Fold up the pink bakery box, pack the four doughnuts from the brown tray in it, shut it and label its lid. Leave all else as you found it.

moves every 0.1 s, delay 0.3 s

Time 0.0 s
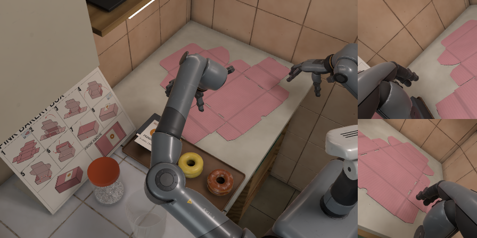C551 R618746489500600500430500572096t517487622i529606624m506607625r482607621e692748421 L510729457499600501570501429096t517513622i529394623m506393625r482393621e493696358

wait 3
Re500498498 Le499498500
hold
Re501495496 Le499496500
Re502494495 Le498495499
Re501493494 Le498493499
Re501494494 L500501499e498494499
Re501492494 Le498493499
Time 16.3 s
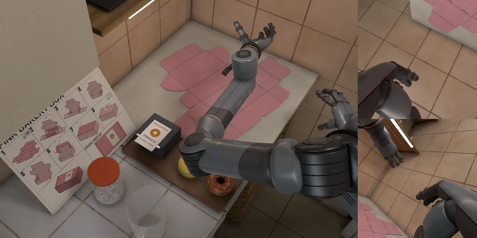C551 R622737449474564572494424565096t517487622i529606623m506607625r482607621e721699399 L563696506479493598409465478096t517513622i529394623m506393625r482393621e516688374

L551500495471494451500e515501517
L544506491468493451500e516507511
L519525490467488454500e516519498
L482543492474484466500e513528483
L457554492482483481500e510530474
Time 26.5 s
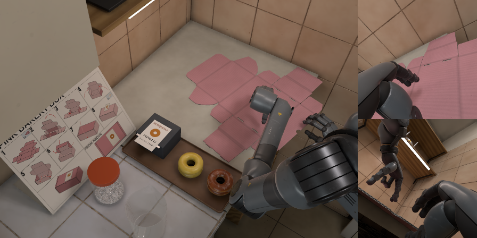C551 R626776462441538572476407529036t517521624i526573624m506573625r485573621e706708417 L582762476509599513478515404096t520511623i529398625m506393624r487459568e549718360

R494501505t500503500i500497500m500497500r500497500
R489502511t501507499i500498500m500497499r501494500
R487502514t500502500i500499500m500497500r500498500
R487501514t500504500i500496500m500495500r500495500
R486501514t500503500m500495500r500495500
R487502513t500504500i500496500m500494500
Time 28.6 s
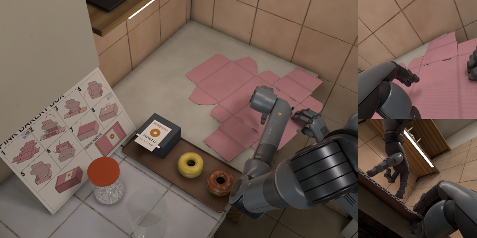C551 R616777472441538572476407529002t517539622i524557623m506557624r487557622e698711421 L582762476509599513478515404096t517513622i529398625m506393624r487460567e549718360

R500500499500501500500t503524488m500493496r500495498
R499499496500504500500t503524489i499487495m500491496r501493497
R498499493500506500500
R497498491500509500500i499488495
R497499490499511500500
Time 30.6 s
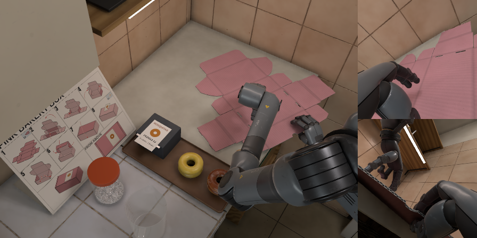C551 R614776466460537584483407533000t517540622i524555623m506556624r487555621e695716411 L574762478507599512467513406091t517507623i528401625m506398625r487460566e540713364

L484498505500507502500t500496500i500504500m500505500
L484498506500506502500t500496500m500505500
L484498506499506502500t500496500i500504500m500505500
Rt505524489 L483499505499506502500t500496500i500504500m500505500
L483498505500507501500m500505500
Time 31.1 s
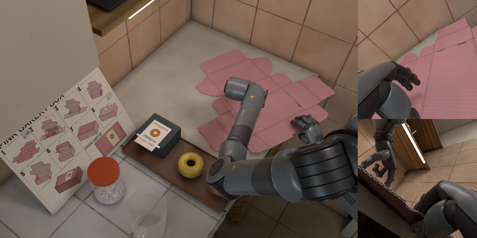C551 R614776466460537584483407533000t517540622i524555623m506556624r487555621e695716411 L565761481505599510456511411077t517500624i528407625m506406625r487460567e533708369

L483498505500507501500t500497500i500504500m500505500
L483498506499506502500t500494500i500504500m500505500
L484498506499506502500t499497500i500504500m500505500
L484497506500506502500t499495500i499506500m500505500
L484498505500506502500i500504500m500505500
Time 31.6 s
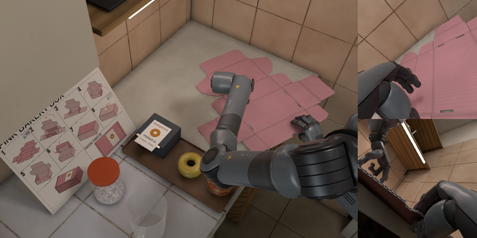C551 R614776466460537584483407533000t517540622i524555623m506556624r487555621e695716411 L557760484503600509446509416066t517495624i527412625m506413625r487460567e529702374

L484498505499507502500t500494500i500504500m500505500
L484498506499507502500t500491500i500505500m500505500
L484498506500506502500t500490500i500505500m500505500
L484498505500506502500t500496500i499506500m500505500
L485498505499506501500t500497500i499506500m500505500
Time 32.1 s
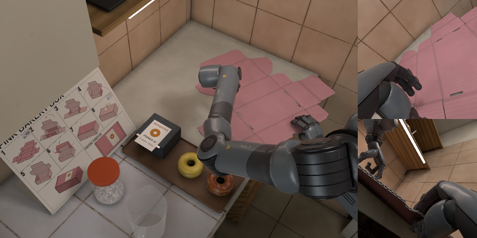C551 R614776466460537584483407533000t517540622i524555623m506556624r487555621e695716411 L548759487500600508436506423053t516489624i527419625m506420625r487460567e528696380

L488502504499505501500t500496500i499506500m500505500
R499500499 L492507502500503501500i499506500m500505500
R495500494499505501500 L497510501t500495500i499506500m500505500
R490499487498509501500 L499512500t500495500i499506500m500505500
R486499482498510500500 L500513499t500495500i499506500m500505500
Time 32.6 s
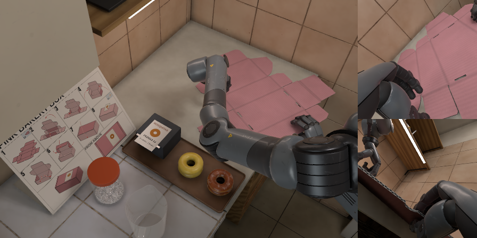C551 R614776466460537584483407533000t517540622i524555623m506556624r487555621e695716411 L539758490498600506427503432034t517480624i526428625m506429625r487460567e529690387

R484499480499509500500 L500513499t500495500i499507500m500505500
R486501480499507500500 L500512501t500494500m500505500
R488501483499505500500 L500512501t500494500m500505500
R493501490 Lt500497499i500503499m500501499
R497501497 L500503500t501490497i500505498m500505498r500500498
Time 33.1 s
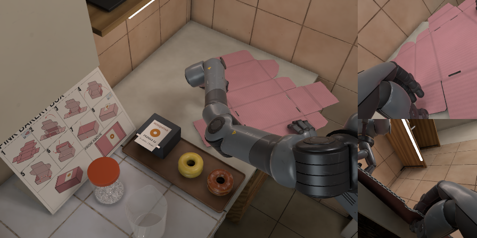C551 R609776460471538588488407536000t517540622i524555623m506556624r487555621e688720404 L538765490498600507426503432019t517472624i525437625m506436625r487460567e533691390

Lt500498500i500500499m500501500r500500499
R500500500
L500500501500500501500i500497501r500500501
L501505504502503506500
L501511508503505511500
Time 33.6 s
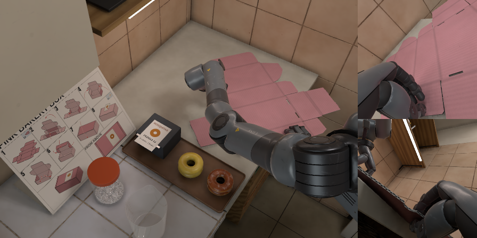C551 R606777455475538589490407536000t517540622i524555623m506556624r487555621e684722401 L538768490498600507426503432003t517463622i524444624m506442623r487460566e536690392

R500496501497500500500 L501512508503505512500
R500491502494500499500 L502508507503504510500
R500482504489500497500 L500506503502503506500
R500475505485500495500
R499472508483500495500 L497505500i500495502
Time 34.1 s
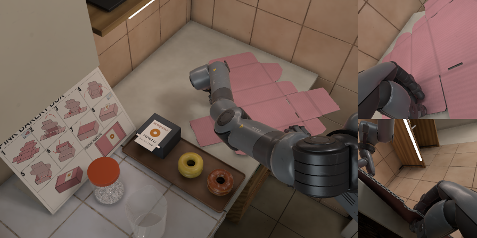C551 R605777455475538589489408537000t517540622i524555623m506556624r487555621e685721401 L538771493488599510423497436008t517466624i525441625m506441624r487460567e540690395

R499473510482500495500 Li500494502
R498473511482500495500
R497473512482500495500 Li501493503
R496473514482500495500 Li501492503
R496475515483500494500 Li501491503
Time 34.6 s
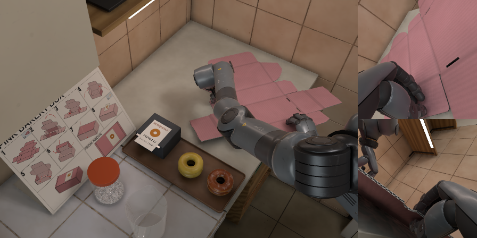C551 R605765457479563575482422560000t518540622i524555623m506556624r487555621e699716399 L539772494482597513421493439006t517466624i524445623m506441624r487460567e541689396

R496477516483500494500 Li501490503
R495480517482500495500
R495482518482500495500 Li501490503
R494482518482500495500 Li501489503
R493483519481500494500
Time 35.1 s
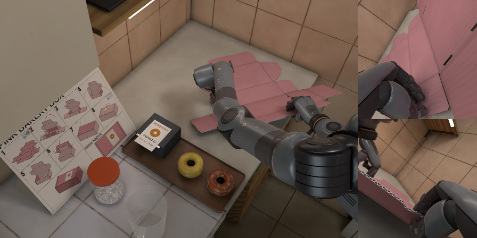C551 R603754462487583554475445579000t518540622i524555623m506556624r487555621e702715396 L538771495482597513421493439006t517466624i524444624m506441624r487460567e541689396

R493485519481500494500 Li501489502
R492488520481500494500 Li501488502
R492490522481500495500e469503532
R491491523481500495500
R491493524481500494500 L500506500499499500500i501489503
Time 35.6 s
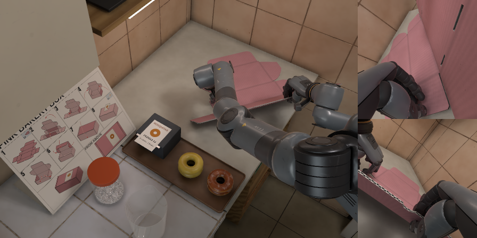C551 R600744471497598521470479593000t518540622i524555623m506556624r487555621e691719404 L538771494482597513421493439007t517466624i524443624m506441624r487460567e541689396

R490495526482500494500
R489497529482500494500
R488500531481500494500t503525488i499490496
R487503532481500494500
R486506533482501494500
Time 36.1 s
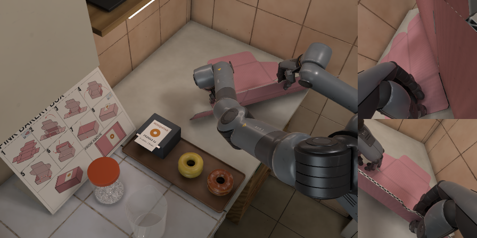C551 R597737482508599490469512594000t518540622i524554623m506556623r487554620e674719421 L538771494481597513422493438008t517466624i525441624m506441624r487460567e541689396

R486509533483501495500
R487511529487501496500
R489512523492500498500t504527487i499490495r500498499
R493512514497501499500
hold
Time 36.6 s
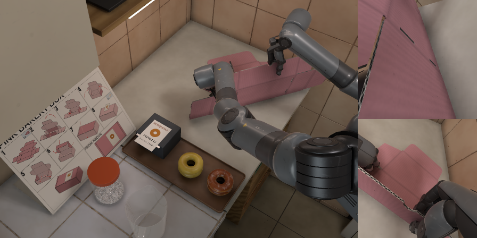C551 R592734497518590460472544586000t516539622i524553622m506554622r487553620e655708440 L538771494481597513422493438008t517466624i525441624m506441624r487460567e541689396

hold
hold
R497511504499501499500 L483494494
R495510507 L467481489t500501500i501488503m500498500
R495510507499501499500 L462468488499502498500i500499500e464493480
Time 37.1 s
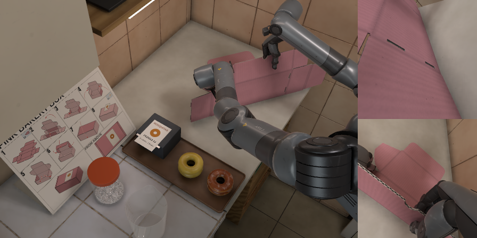C551 R590734504519587454473550583000t516539622i524553622m506553622r487553620e650703445 L538771494481597513422493438008t517466624i525441624m506441624r487460567e541689396

R496510505 L471460489498505496500t500502500i499506498m500498500e470486486
R498510505499501500500 L481453491498507495500t500504500m500497500e476483491
R499510505498501500500 L490450492497509494500t500503499i500505498m500498500
R499510505 L493448494497510494500t500504499i500499499m500496500
R498510505 L492449494497511493500t500502500i500499500m500498500
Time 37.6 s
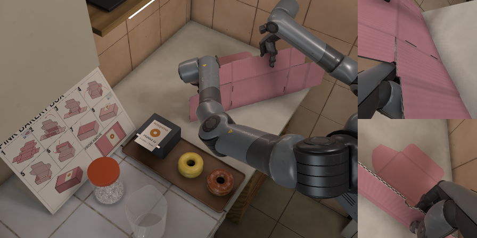C551 R588734507520586453473551582000t516539622i524553622m506553622r487553620e648701447 L525759489484598512420494441013t516466624i525433626m506440624r487460567e527687388

R498510507499501499500 L491451494497510493500t500505500i501494500m500495500
R497511509 L492457493497508494500i500497500
R496513512 L497474491498505496500t500507500i501493500m500493500
R494514515500501499500 L503491488t500502500i500498500m500498500
R495514514 L505501484t500507500i501493500m500494500
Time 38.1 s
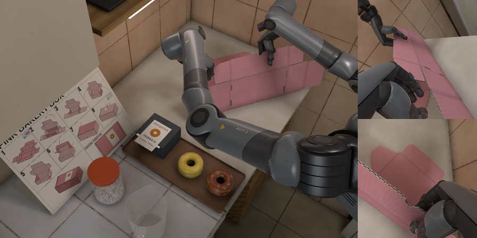C551 R587734510520585452473552581000t516539622i524553622m506554622r487553620e645697449 L521732485496599509410501456019t516471623i525435625m506435624r487460567e520677388

R496513511t504525488i499489495 L505502482499500500500t500502500i500498500m500498500e487507478
R496512511502501500500 L506501479t500507500i501493500m500493500
R496513512503501501500 L508500477t500502500i500498500m500498500
R497513514504501501500 L509500476t501507500i501493500m500493500
R496514515506501501500 L508501477t501502500i500499500m500498500
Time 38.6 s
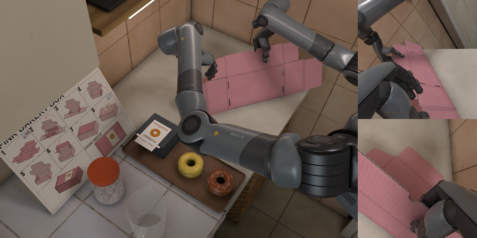C551 R585737517520585451474553580000t516540621i524554622m506554623r487554620e640690452 L522725477499600508408502460035t516479623i526427625m506428624r487460567e514678381

R496516515508501502500t503523489i499487494r500496498 L505501485t500507500i501494500m500493500
R496517514509501503500 L502501493t500502500i500499500m500498500
R498513510 Lt500507500i501493500m500493500
R500507505503501500500
L500500500
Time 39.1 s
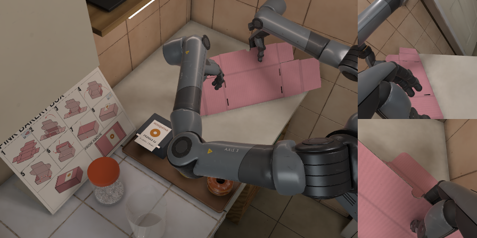C551 R582742523518588456473548584000t517541621i524555623m506555623r487555621e636687453 L526725466499600508408502460045t517484623i526422625m506422625r487460567e509682368

Rt504522490m500492496
hold
Lt500502500i500499500m500499500
hold
hold
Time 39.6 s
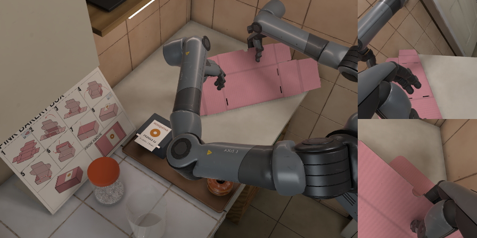C551 R581745527516591462472542586000t516541621i524555623m506555623r487555621e635687453 L526725465499600508408502460059t517491623i527415625m506415625r487460567e508682368

hold
Lt500501500i500499500m500499500
Rt503521491r500494497
Lt500502500i500498500m500498500
hold
Lt500502500i500498500m500498500
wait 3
R506492490495500498500
R510481479491500496500
R513478471492501496500i499486493m500491495
R516480465
R517484462501500500500
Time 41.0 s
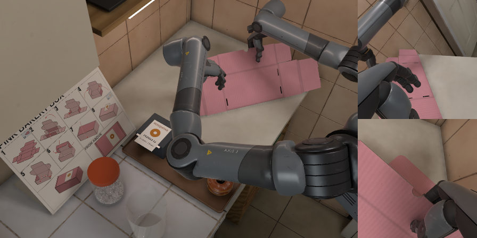C551 R582743525517589459472545585000t516541621i524555623m506555623r487555620e636687453 L526725465499600507408502460067t517495623i527412625m506411624r487460567e508682368

R517487462505500501500i499487494r500497499e532534479
R517492462511501503500e535534474
R516495463515501504500
R514499464517501505500
R513501465518501506500
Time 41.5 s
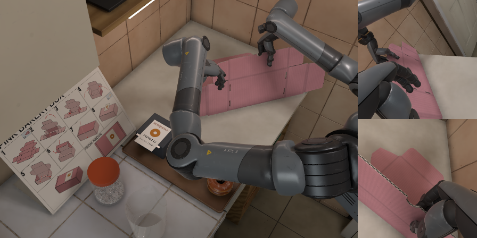C551 R588734506518588456472548583000t516540622i524554622m506554623r487553619e649702446 L526725465499600507408502460067t517495623i527412625m506411624r487460567e508682368

R513504468518501506500
R512507470517501506500
R511509471517500506500
R512512472517500506500
R511515474517501506500
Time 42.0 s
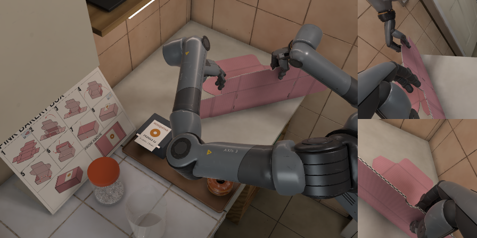C551 R594734488509599487469516594000t516540622i524554622m506554623r487553619e668717427 L526725465499600507408502460067t517495623i527412625m506411624r487460567e508682368

R510518476518501506500e539498466
R510521477518501506500
R510522477518500507500 L502501501t500501500i500499500m500499500
R509523478518500507500 L508506502499498500500
R507525479518500506500 L516512502498497499500i500498500
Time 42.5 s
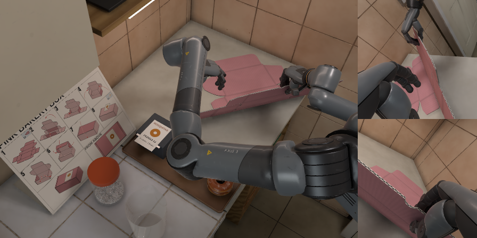C551 R598739474497598519468481593000t517540622i524554622m506554622r487553619e688720408 L526725465499600507408502460067t517495623i527412625m506411624r487460567e509682368

R506528481517500506500e517492485 L524518503497495499500t500501500i500499500m500499500
R506530482517500507500e513494494 L530522504497494499500t500502500i500498500m500498500
R506531483517500507500e507496500 L533525505496494499500i500499500
R505531483517500507500 L534526506497494499500i500499500
R504530487517500507500 L536528509498496500500
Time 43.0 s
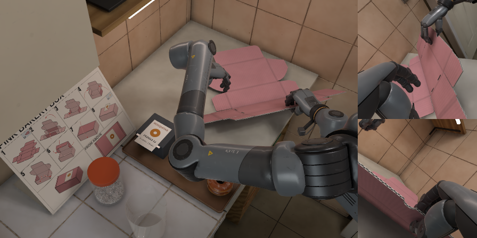C551 R602750463486585550472448581000t517539622i524554622m506554622r487553619e701715394 L532730466500600505410502456069t517496623i528410625m506410624r487460567e510684368

R503529490516499506500 L540531512t500501500i500499500m500499500
R502527492515499506500 L541532514
R501528493515500507500t502524489 L539533515
R501529494516500507500 L533536513
R500528495515500506500 L525536510
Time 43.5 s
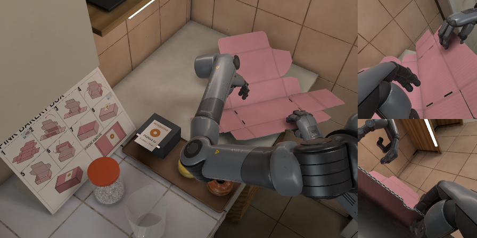C551 R605765457477562575480422559000t516539622i524553622m506554622r487553619e700716396 L551745470501600500414501449072t516498623i528409625m506409624r487460567e518691373

R499518497509500504500 L513523506
L503508502
hold
hold
hold
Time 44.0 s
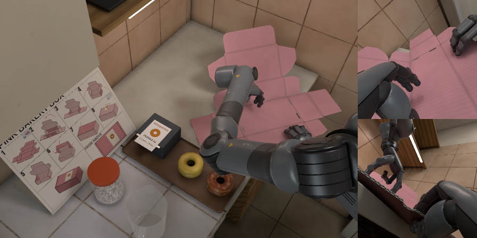C551 R605776455472537589489407535000t516539622i524553622m506554623r487554620e685722399 L567762476501600500414501449073t516498623i528408625m506408624r487460567e530697381

L500500500
R499501502499498500500 L500507503
R497501504499495500500 L499519508500501500500
R496501505499495500500 L499521510
L500512506501501501500
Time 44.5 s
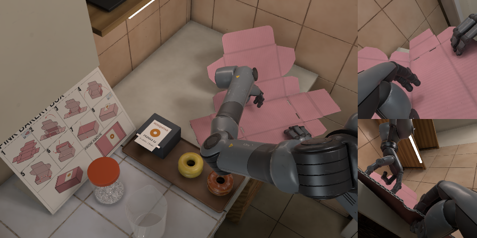C551 R605777455472537589489407535000t516539622i524553622m506554623r487554620e685722399 L567762476501600500414501449073t516498623i528408625m506408624r487460567e530697381

hold
L500499499500500500500
hold
hold
hold
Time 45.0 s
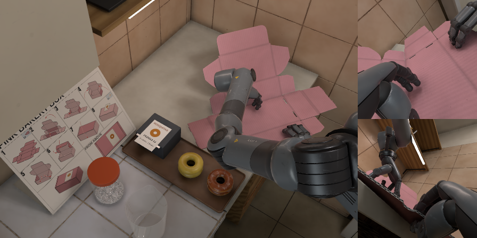C551 R604777456467537587487407535000t516539622i524553622m506555623r487554620e686721401 L566769479500600501413501450073t516498623i528408625m506408624r487460567e534697384

hold
L500500501
hold
hold
hold
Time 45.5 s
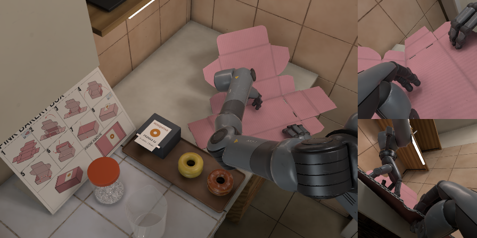C551 R604777456467537587487407535000t516539622i524553622m506555623r487554620e686721401 L566768479501600500413501450073t516498623i528408625m506408624r487460567e534697385

L500506500
Rt502518493i499491496m500493497r500498499 L500512500
Rt501506498i500497499m500498499r500499500 L501513500
Rt500499500i500501500m500501500r500501500 L500510500
Rt500499500i500501500r500501500 L500509500
R500500500t500499500i500502500m500502500r500502500 L499511500
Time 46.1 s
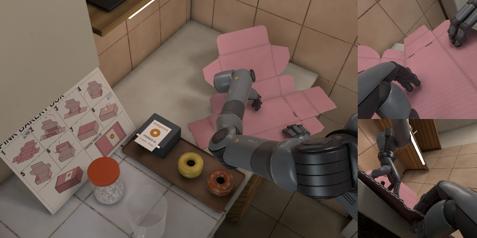C551 R604777456467537587487407535000t516539622i524553622m506554623r487554620e686721401 L566771479501600500413501450073t516498623i528408625m506408624r487460567e536698385

R503498494497500499500t500498500i500502500m500503500r500503500 L498512500
R505497487495500498500t500499499i500502500
R505496485495500498500i500500499 L497512499t500498501m500497502
R504497488495501499500i500499500 Lt500497501m500496502
R502498494 Li500499500
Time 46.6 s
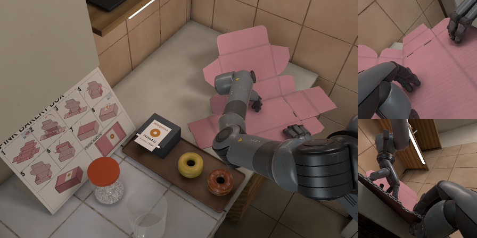C551 R605776454468539586487408537004t516536623i524556623m506557623r487556620e687721400 L567772479500600501413501450074t517500623i528409625m506410624r487460567e537697387

Lm500495502
Lt500496500m500494501
Rt501497501i500503502m500500502r500501501
Rt501501500i500504501m500502501r500498501
Rt502511497i500498499m500499500r500498501 Lt500496501m500494502
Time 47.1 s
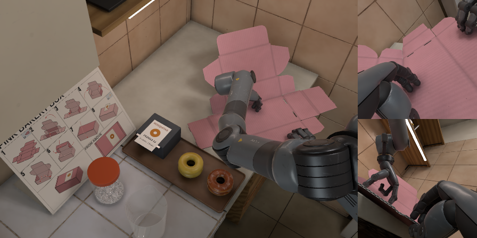C551 R607775448469545584485411542007t516534622i524556623m506559623r486558620e692719397 L567772479500600501413501450074t517500624i528408625m506410624r487460567e537698387

Rt503523492i499490496m500496498 Lm500494502
Rt504528488i499487495m500493497 Lt501496501m500493502
Rt503521491i499490496m500495498r500495498
R499501503499500499500t503521490i499488495m500495497 Lt501495500
R499499503497500499500t504522490m500494498r500494498 Lm500492501
R499497504494500498500t504523489i499487495m500494498
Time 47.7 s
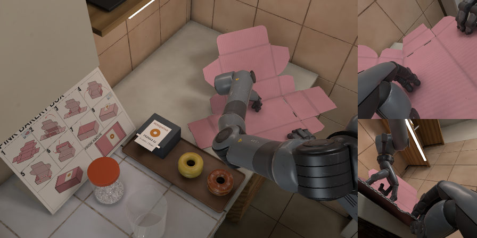C551 R607775448469545584485411542000t517540621i524555623m506557623r487557621e692719397 L567772479500600501413501450074t517499624i528408625m506410624r487460567e537698386

R498493506489500496500t504524489
R498490508484500494500i499487495m500494498 Lm500492501
R498488509482499494500
R498487510482499494500 Lt500496501
R497488510482500493500t505526488
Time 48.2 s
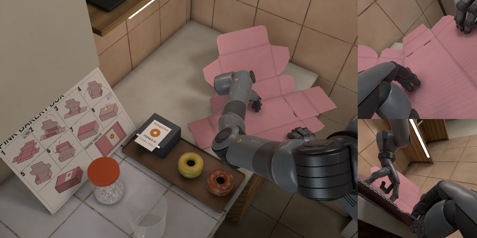C551 R607774448471553580482415550000t516540621i524554623m506556623r487555621e696718396 L567772479500600501413501451074t517498623i528408625m506408624r487460567e537698386

R497488511481500493500
R496489512481500493500 Lt499497500
R496490513482500493500
R496490512482500494500
R496491513481500494500
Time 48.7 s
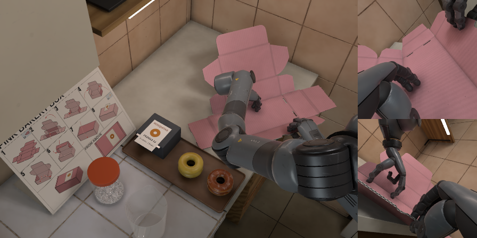C551 R606769451478577560474436572000t516539622i524554623m506555623r487555621e705714392 L567772479500600501413501450073t517498624i528408625m506408624r487460567e537698386

R496493513481500493500
R495494514481500493500
R495495514481499493500e484508523 Lt499498500
R494496515481499493500
R493497516481500493500 Lt498498501
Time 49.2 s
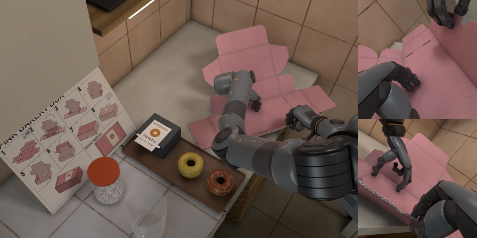C551 R604763455489595528468470590000t517539622i524554623m506555623r487555621e701715390 L567772479500600501413501450073t518498623i528408625m506408624r487460567e537698386

R493498516481500493500
R492500518481499493500 Lt498498501
R491502520482499493500t504523489i499489495m500496498 Lt498498500
R490503521486500495500t503516493i499493497m500498499r500498499 Lt499500500m500496501
R490506521491500497500t502511496i500496498m500499499r500499500 Lt500496500i500502500m500502500r500500499
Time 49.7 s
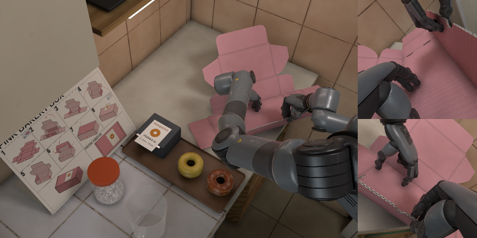C551 R602761461500600498466502594000t517539622i524554623m506555623r487555621e691719402 L567772479500600502414501450074t517498624i528408625m506408625r487460567e537698386

R490507522t501504499i500498500m500499500 Lt500492500i500505500m500504500r500500497
R490508522498501499500t500499500i500501500m500501500r500501500 Lt500490500i500505500m500505500
R490510523t500498500i500501500m500502500r500501500 Lt500491500m500504500r500500497
R490512523t501499500i500502500m500503500r500503500 Lt500493501i500502501m500502501r500500497
R494509516t501500499i500503500m500503500r500503500 Lt500495501i500500501r500500497
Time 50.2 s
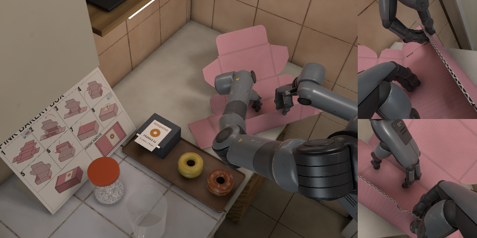C551 R599760471508596474466527590000t516539622i524554623m506555623r487555621e680720414 L567772480500600501414501450074t517500624i528410625m506409624r487460566e537698386

Rt502501499i500503500m500503500r500504500 Lt500496501m500501501r500499498
Lt499497500
R499502503 Li500499499m500500501r500499501
Rt503505498m500501500 Lt499496500m500501500
R499504503t503506498
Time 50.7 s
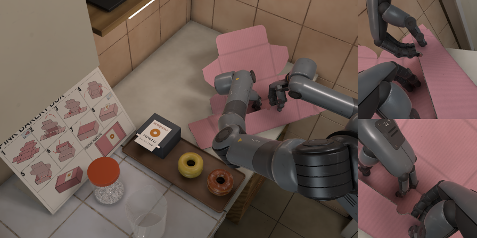C551 R596763478509596473466528590010t515531623i524557623m506559623r486558621e675719419 L567772480501600501413501450073t517500624i527411625m506409624r487460561e537698387

R499506503 Li500499500m500500501
R499508502t502507498 Lt500497501m500500501r500500501
R498510502 Lt500496501i500501501m500502501
R498510502t502506499 Lt500497500i500499500m500500501r500501502
R499510502
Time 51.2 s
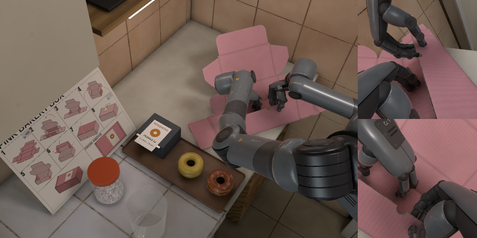C551 R596764478509596474466528590011t516532622i525558623m506560623r486560621e675719419 L567772480500600501413501450074t517500623i528410624m506409624r487459562e537698387

R499511501
R499512501 Lr500500501
R499513501 Lt500498501m500500501
R500513501
R500513501
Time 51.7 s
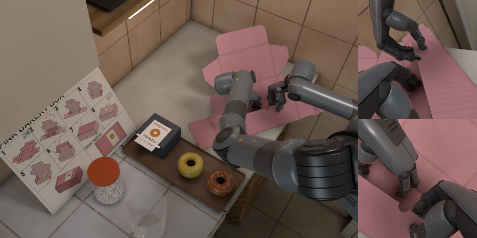C551 R595766479508596474466527590008t516534621i525558623m506560623r486560621e674719419 L567772479500600502413501450074t517500623i528409625m506409624r487460564e537698387

R500514501t503505500
R500514501t504505500 L497512498499500499500
Lt500498500r500500501
R500515500
Rt504506499
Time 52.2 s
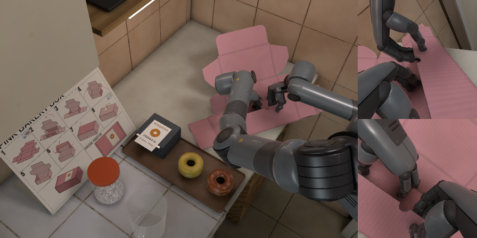C551 R595766479508596474466527590008t516534621i525558623m506560623r486560621e674719419 L567772479500600502413501450074t517500624i528409625m506409624r487460565e538698387

hold
hold
Rt505507499
R500515501
hold
hold
